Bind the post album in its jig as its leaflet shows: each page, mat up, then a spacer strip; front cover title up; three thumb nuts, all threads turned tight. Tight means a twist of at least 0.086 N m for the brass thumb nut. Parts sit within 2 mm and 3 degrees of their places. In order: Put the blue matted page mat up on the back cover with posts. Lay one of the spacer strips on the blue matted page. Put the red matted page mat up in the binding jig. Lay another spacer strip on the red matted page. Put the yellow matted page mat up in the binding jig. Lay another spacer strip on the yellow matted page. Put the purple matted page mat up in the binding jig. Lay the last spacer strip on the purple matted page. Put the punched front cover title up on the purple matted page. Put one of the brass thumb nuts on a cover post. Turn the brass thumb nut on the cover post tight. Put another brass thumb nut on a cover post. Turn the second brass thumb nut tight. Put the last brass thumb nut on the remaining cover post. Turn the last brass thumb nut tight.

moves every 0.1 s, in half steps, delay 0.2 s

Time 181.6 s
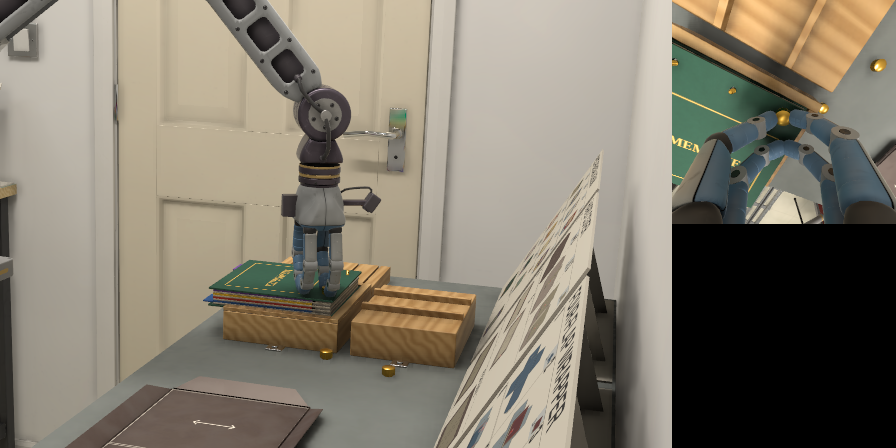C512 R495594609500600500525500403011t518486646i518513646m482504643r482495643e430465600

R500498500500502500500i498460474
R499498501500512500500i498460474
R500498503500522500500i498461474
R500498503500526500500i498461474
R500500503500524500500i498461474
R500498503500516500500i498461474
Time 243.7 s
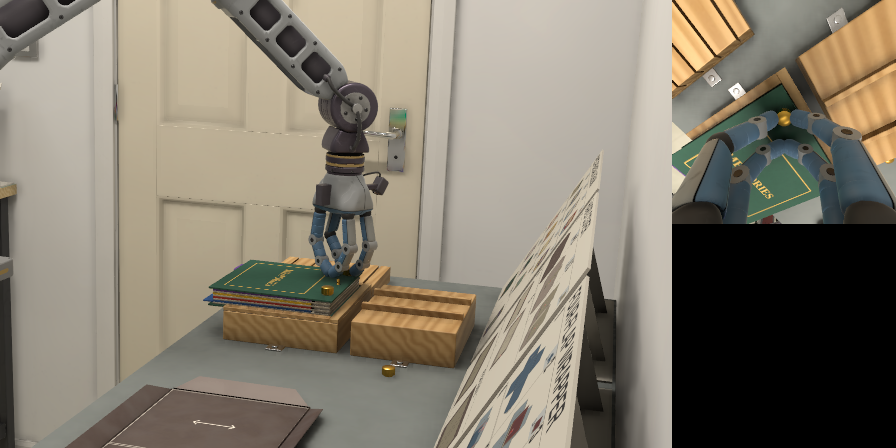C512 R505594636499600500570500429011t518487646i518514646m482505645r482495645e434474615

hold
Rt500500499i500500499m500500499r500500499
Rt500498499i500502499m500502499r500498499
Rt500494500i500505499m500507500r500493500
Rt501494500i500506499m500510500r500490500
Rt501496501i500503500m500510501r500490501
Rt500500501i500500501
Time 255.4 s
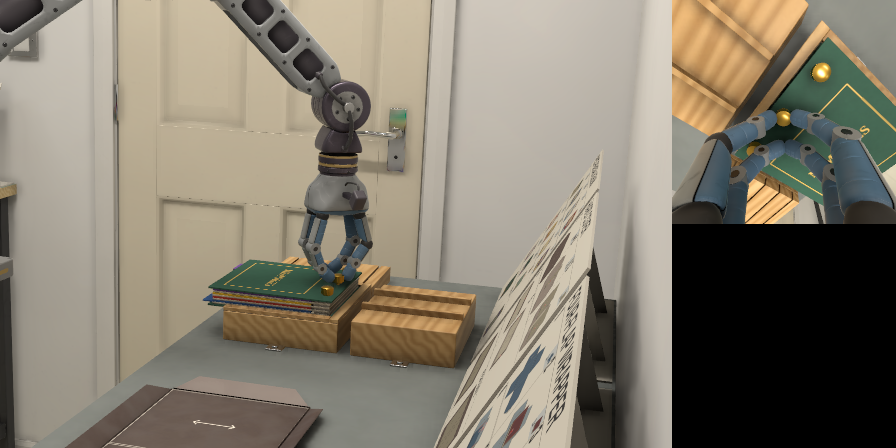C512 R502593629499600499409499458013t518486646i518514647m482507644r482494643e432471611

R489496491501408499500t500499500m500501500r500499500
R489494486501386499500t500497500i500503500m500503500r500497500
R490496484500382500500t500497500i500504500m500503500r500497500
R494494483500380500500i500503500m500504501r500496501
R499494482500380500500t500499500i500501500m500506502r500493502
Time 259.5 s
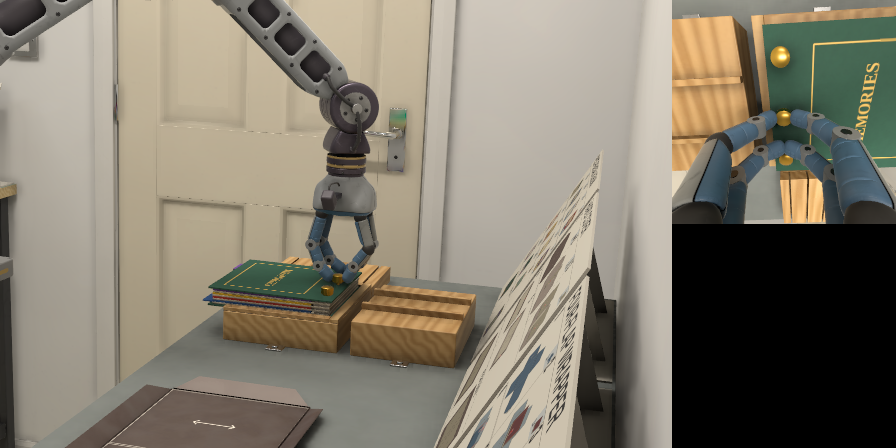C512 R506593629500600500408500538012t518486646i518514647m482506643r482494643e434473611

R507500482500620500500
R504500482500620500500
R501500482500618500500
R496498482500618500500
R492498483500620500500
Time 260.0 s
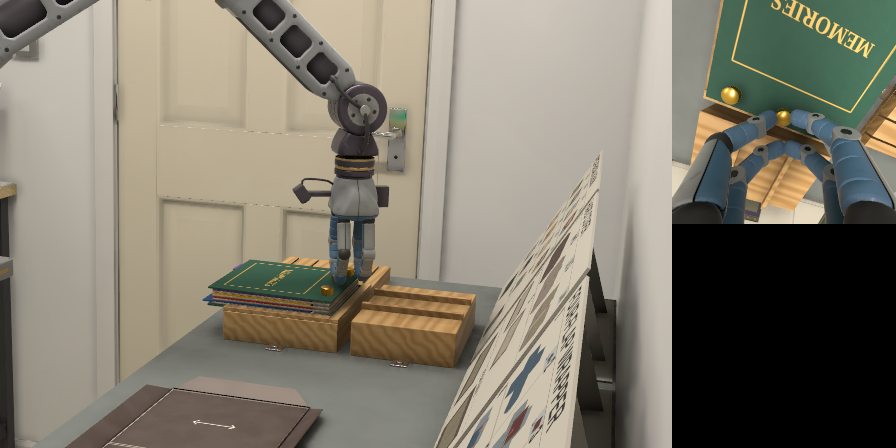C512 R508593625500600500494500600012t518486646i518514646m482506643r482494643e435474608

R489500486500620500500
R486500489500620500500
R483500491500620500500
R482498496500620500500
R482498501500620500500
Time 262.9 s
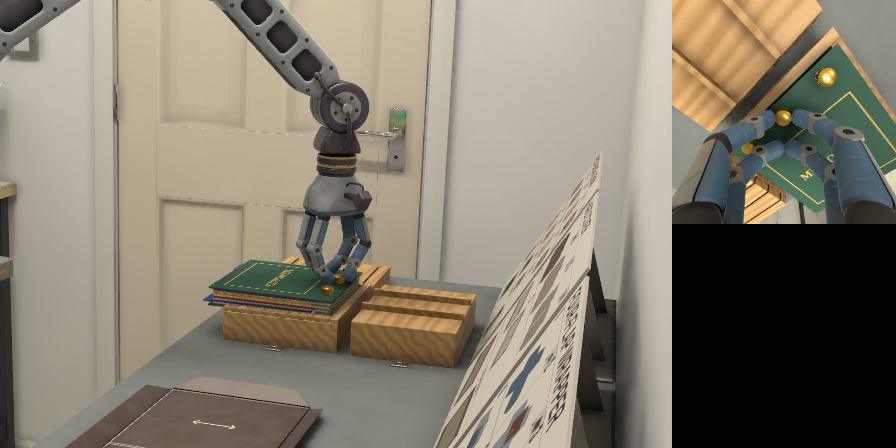C512 R501593628499600500420499440016t518484647i518516647m482508643r482492643e432470610

R496494482500380500500m500505502r500495502
R500496480500380500500m500507503r500494503
R504498482500380500500m500507503r500493503
R507500484500382500500m500505502r500495502
R511500486500382500500m500503501
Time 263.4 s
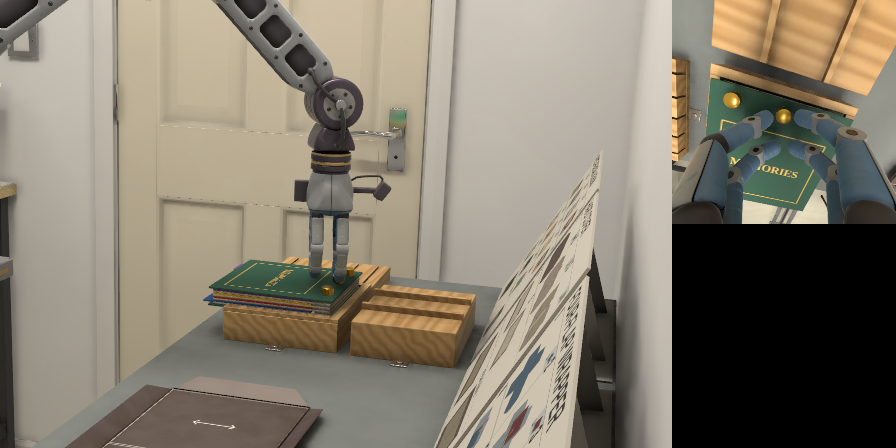C512 R499592624500600500517500402022t518481647i518519647m482513644r482487644e430468608

R513500487500380500500r500498501
R516500490500380500500
R520500494500380500500m500501500r500499500
R520500500500380500500
R518500504500382500500
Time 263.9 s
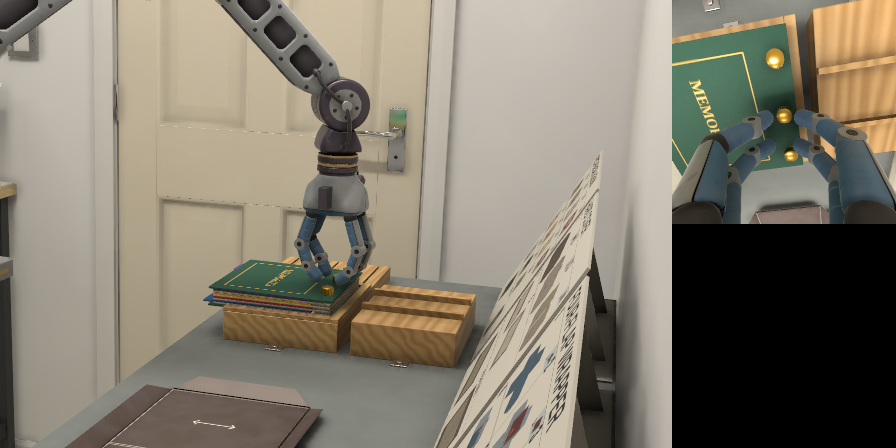C512 R502592621500600500592500462022t518481647i518519647m482518646r482482647e432469606

R516500507500382500500
R514500511500380500500
R511500514500380500500
R508500517500380500500
R504500518500380500500
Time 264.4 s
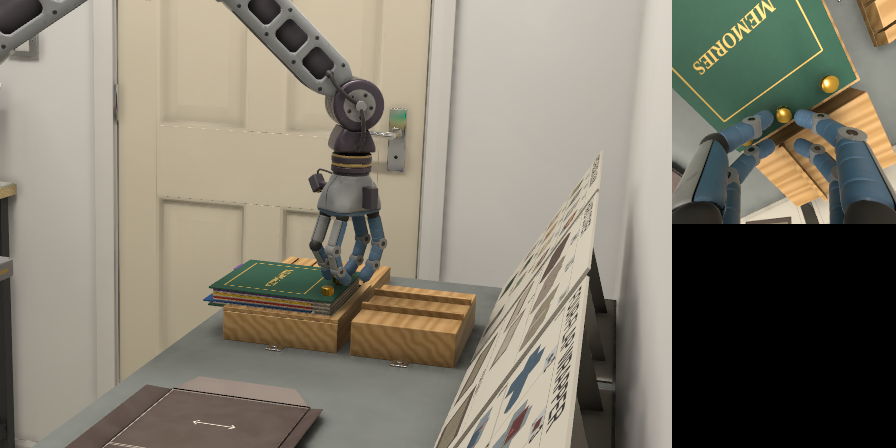C512 R507591622499600500567500574022t518481647i518519647m482519646r482481646e434472606

R501502518500382500500
R497502517500382500500
R493502518500380500500
R489504517500380500500
R486506511500382500500
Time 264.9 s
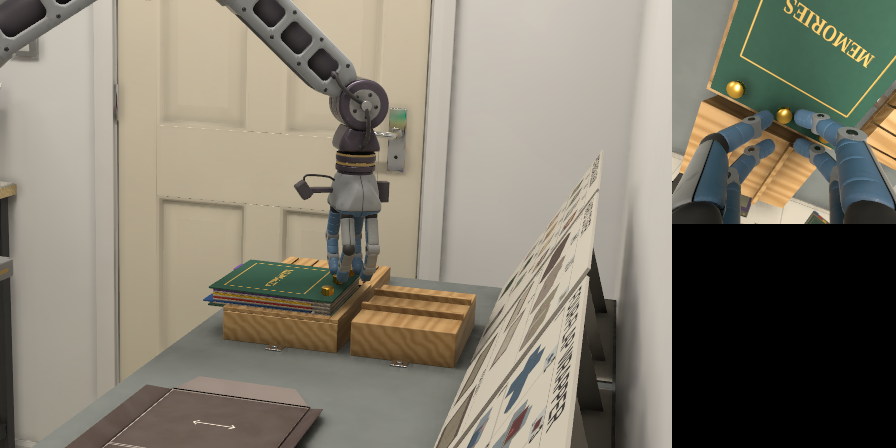C512 R508592626499600500462500593022t518481647i518519647m482519646r482481646e435473609

R484506507501382499500
R483506506500388500500
R489504503500430500500
R497502500500476500500
R501500499500496500500
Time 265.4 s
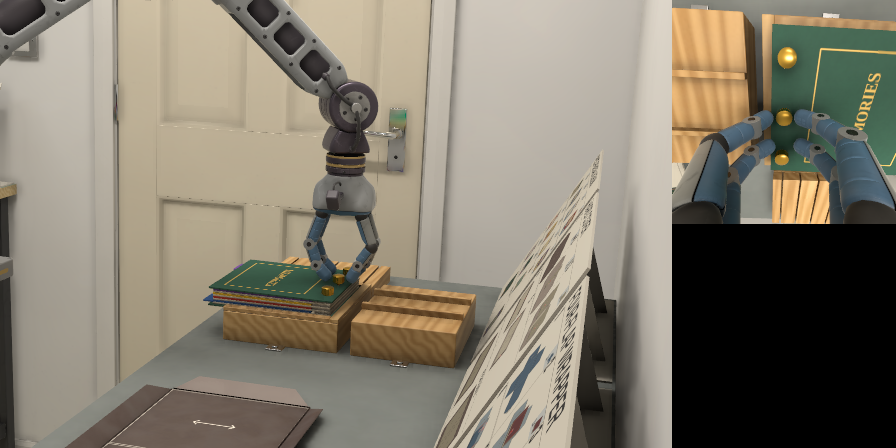C512 R504593629499600500400500509022t518481647i518519647m482519646r482481646e434472611

R500500500
hold
Rt500502500i500498500m500499500r500501500
Rt500505500i500495500m500496500r500505500
Rt500505500
Rt500505500i500495500m500496500r500505500
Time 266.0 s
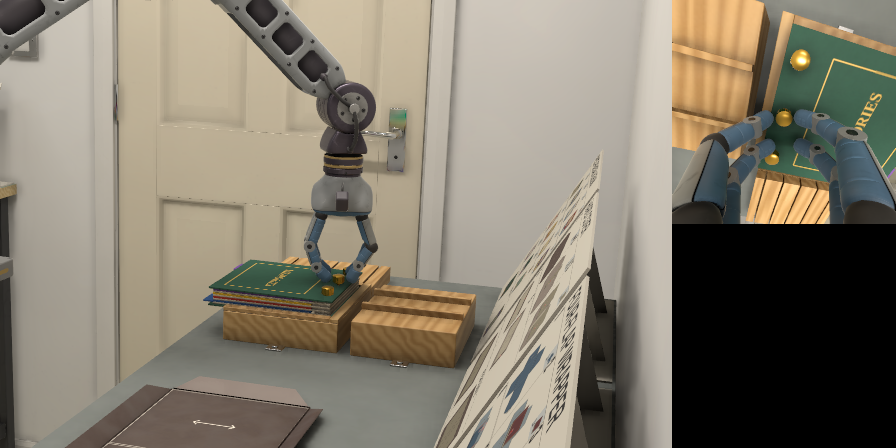C512 R504593629499600499400499497021t518482647i518519647m482518646r482482646e433472611

Rt500501500i500499500m500498500r500501500
Rt500505498i500493497m500495498r500505498
R500500500500508500500t500509496i500486494m500489495r500511495
R507500499500550500500t500512494i500482492m500485493r500515493
R514500497500594500500i500484493m500489495
R516500493500616500500t500512495i500483493m500492497r500508497
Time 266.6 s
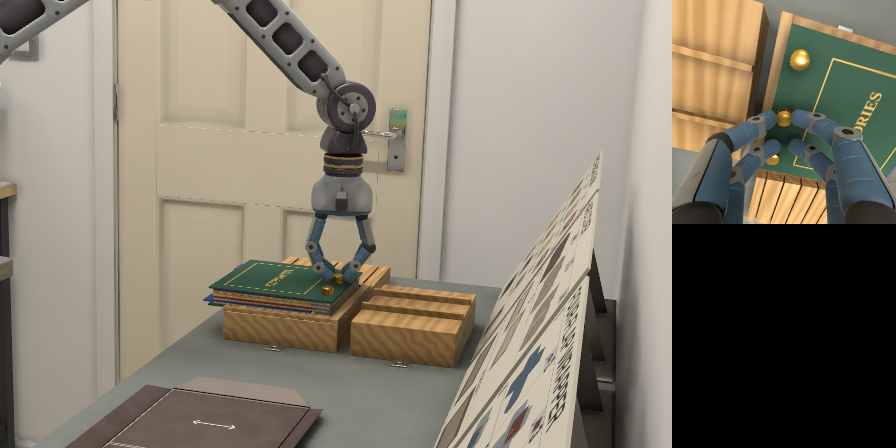C512 R504593629499600499400499500013t518486647i518515646m482511645r482490645e433472611

R514500489500620500500
R511500486500620500500
R509498483500620500500
R504498482500620500500
R500500483500618500500
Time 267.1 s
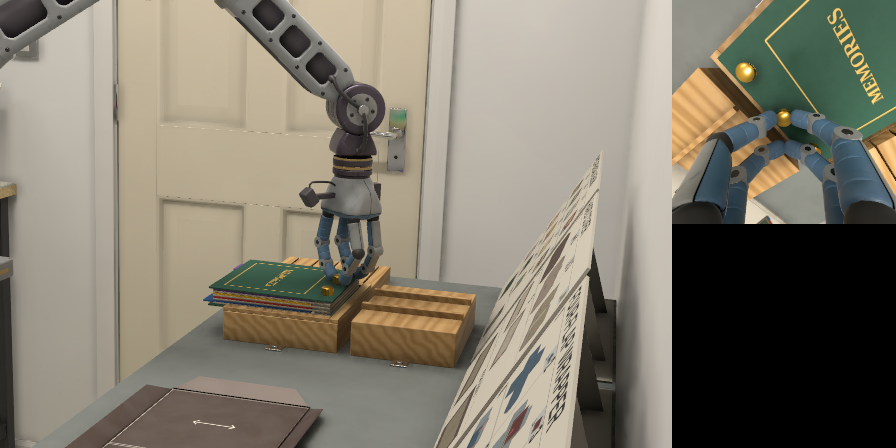C512 R507593627499600500438500578012t518486646i518514646m482506643r482494643e435474610

R497500483500618500500
R492500483500620500500
R489498486500620500500
R487498487500620500500
R484500490500620500500
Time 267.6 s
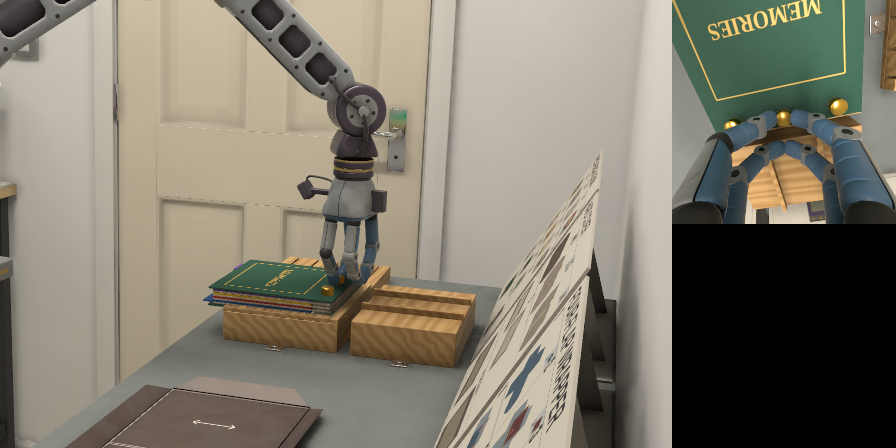C512 R507593622500600500553500585012t518486646i518514646m482506643r482495643e435473607

R482500496500620500500
R482498499500618500500
R482498501500618500500
R482500507500620500500
R484500513500620500500
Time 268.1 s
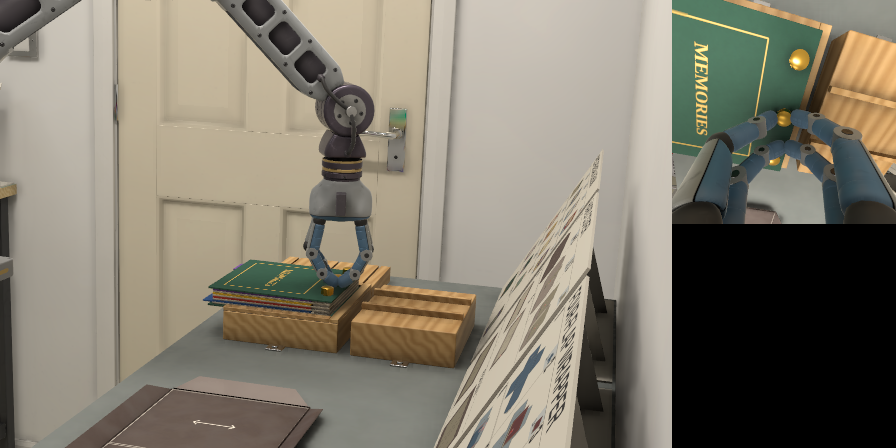C512 R504593620500600500600500500012t518487646i518515646m482506643r482495643e433470606

R489500514500620500500
R490500516500620500500
R494498517500620500500
R499498518500620500500
R503500520500620500500
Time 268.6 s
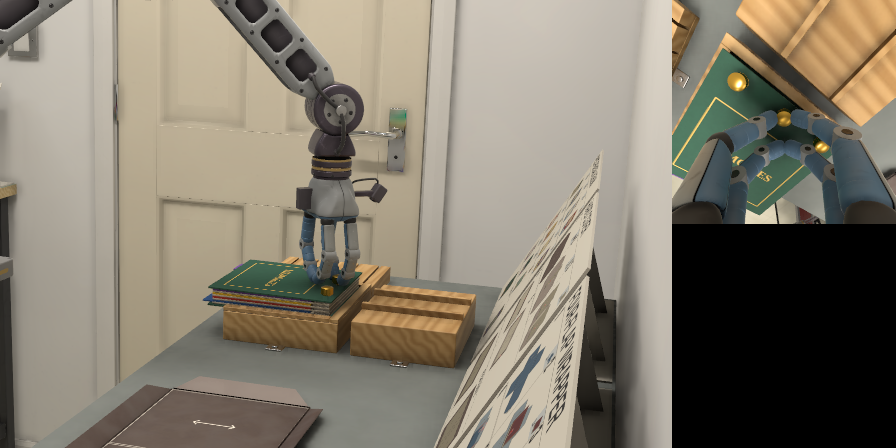C512 R500593623500600499544500410012t518487646i518515646m482506643r482495643e431468608

R507500518500618500500
R510500516500618500500
R511500511501610499500
R507500507500570500500
hold
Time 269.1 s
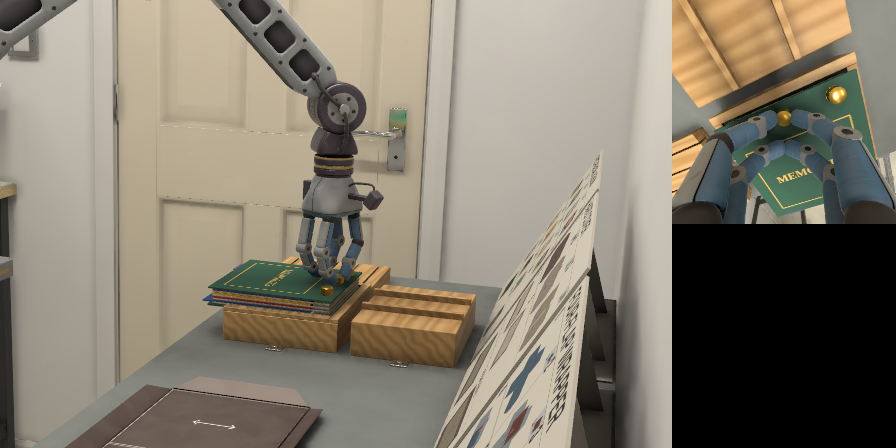C512 R501593628499600500430499428012t518487646i518515646m482506643r482495643e432470610

hold
R500498500
Rt500509496i500487495m500494497r500506497
Rt500503499i500496499m500498499r500502499
Rt500499500i500501500m500501500r500499500
hold
R500500500499492499500t500499500m500501500r500499500
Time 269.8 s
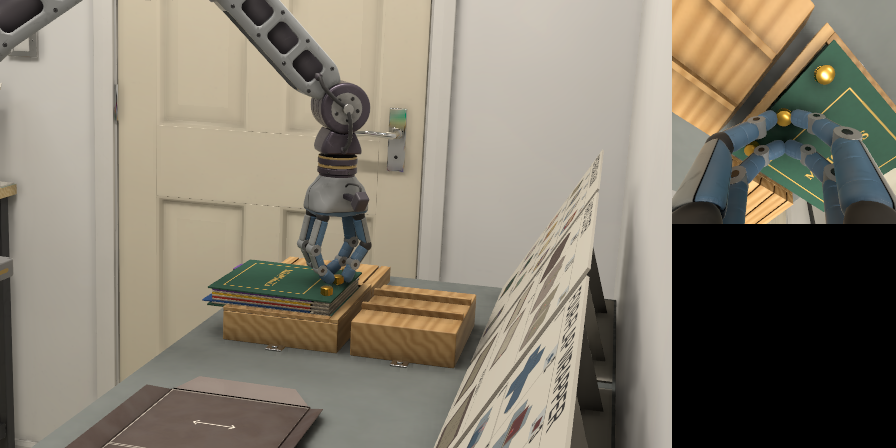C512 R502593629499600500412499453013t518486646i518515646m482507643r482494643e432471611

R493498496499450499500t500499500i500501500m500501500r500499500
R489496491500406500500t500497500i500502500m500503500r500497500
R489494486501386501500i500503500m500503500r500497500
R492496483500382500500i500503499
R496494482500382500500i500501500m500505502r500494502
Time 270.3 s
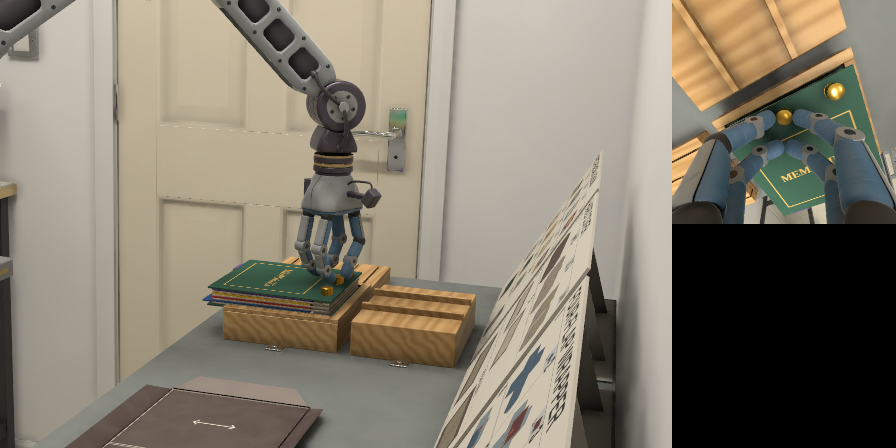C512 R500593628499600499443499418019t518483647i518518647m482509643r482492644e431469610

R500494480500380500500t500499500m500506502r500493502
R503496480500380500500m500506502r500493502
R507500482500380500500m500505502r500495502
R511502486500380500500
R514500489500382500500r500498501
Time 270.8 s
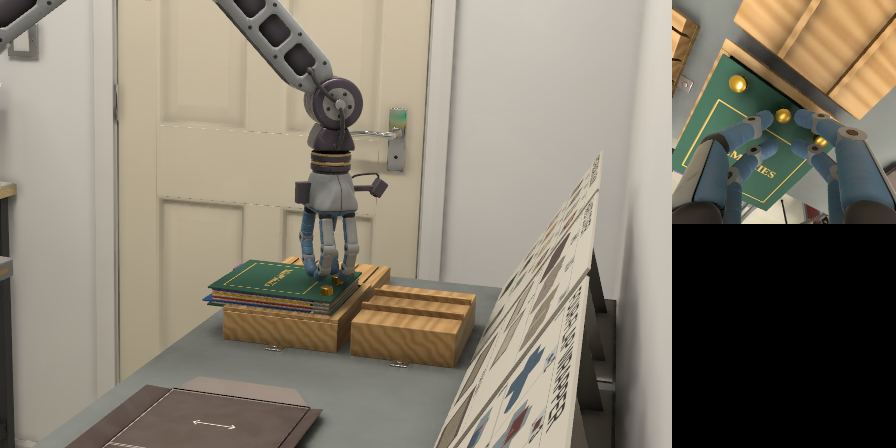C512 R500591623500600499549500413022t518481647i518519647m482516645r482484646e430467607

R516500490499382501500
R517500494499380501500m500501500
R520500500500380500500
R518500504500380500500
R517500509500380500500
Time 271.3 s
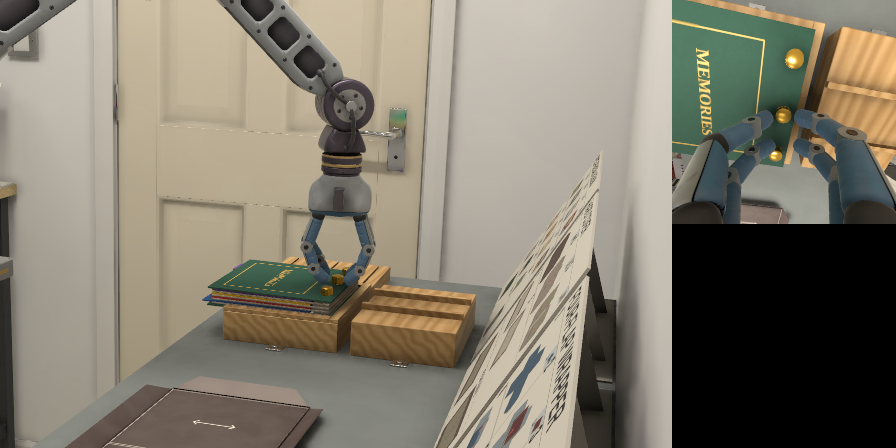C512 R503592620500600499600500494022t518481647i518519647m482518647r482482647e432469606

R514500511500382500500
R513500513500382500500
R508500517500380500500
R504500518500380500500
R500502517500382500500
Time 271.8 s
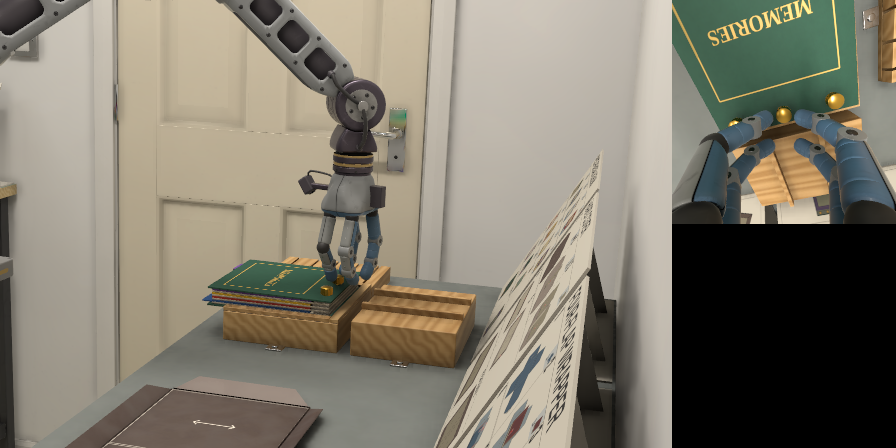C512 R508592623500600500539501592022t518481647i518519647m482519647r482482647e435472607

R497502517500382500500
R493502518500380500500
R489504517500380500500
R486506511500380500500
R483506508500380500500
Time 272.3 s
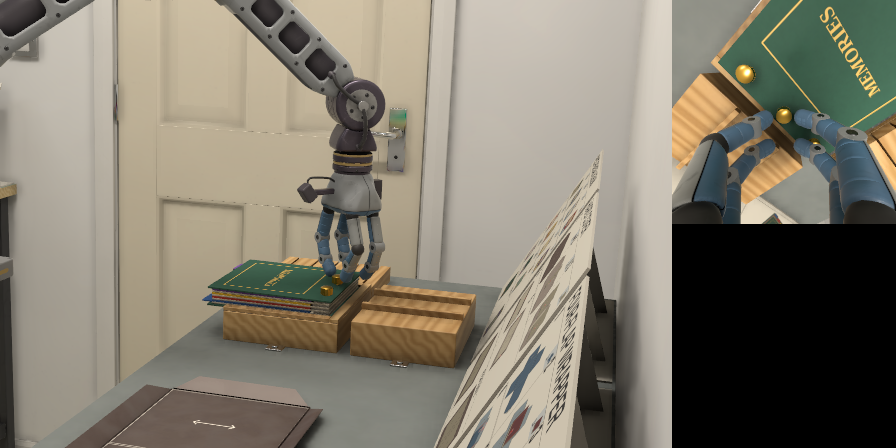C512 R507592628500600500434500575022t518481647i518519647m482519647r482482647e435473609

R483506506500390500500
R490504501500432500500
R497502500500474500500
hold
hold
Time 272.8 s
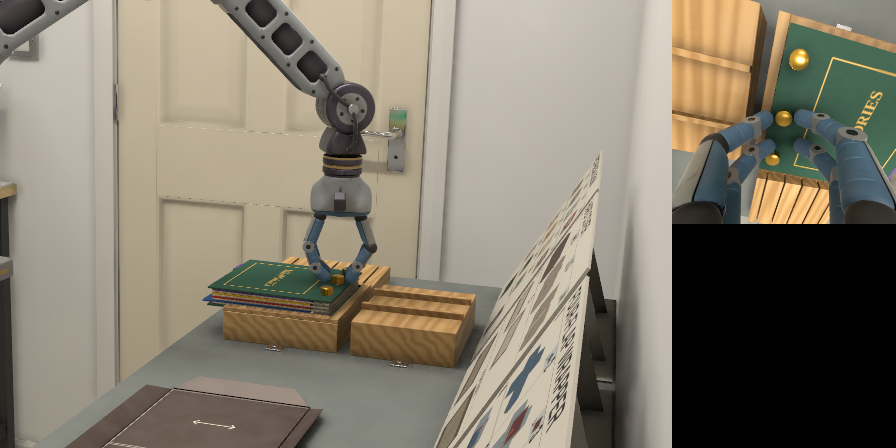C512 R504593629500600500400500498022t518481647i518519647m482519647r482482647e433472611

Rt500502500i500498500m500498500r500502500
R500500500500502500500t500506500i500495500m500495500r500505500
Ri500495500
Rt500505500i500495500m500495500r500505500
Rt500502499i500496499m500497499r500503499
R500500500500508500500t500507497i500490496m500492497r500508497
